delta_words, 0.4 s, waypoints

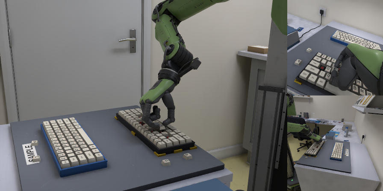R 49 319 787, 16 94 -30, -88 0 -47, 4, tips 18 32 107, 19 58 108, 6 44 69, -10 41 61. Base. Camera 364, 0 28 96, 100 -1 0

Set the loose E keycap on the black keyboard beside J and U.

R down 8 near 1 tipleft 1 close 4t499502499i501496498m500500500r500500500 B500500500
